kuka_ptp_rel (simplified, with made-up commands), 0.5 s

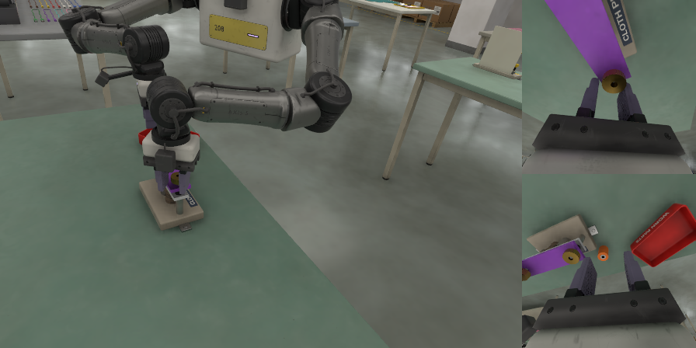R joints 74 14 -79 96 75 -99 119, 488 19 158, 0 0 -100, -64 -76 0, 45. L joints 66 28 -64 76 66 -98 64, 623 197 118, 0 0 -100, -39 92 0, 32. Torso joints 379. Base. Camera 1062 594 539, -75 -36 -55, -48 87 9

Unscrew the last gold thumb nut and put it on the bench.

R: PTP_REL {A1 0.06, A2 -0.28, A3 0.03, A4 -0.38, A5 -0.04, A6 0.08, A7 -0.10}
L: PTP_REL {A1 -2.33, A2 3.15, A3 0.90, A4 8.60, A5 0.26, A6 -1.71, A7 4.63}
SET_base({forward 0.0, left 0.0, turn_left -0.05})
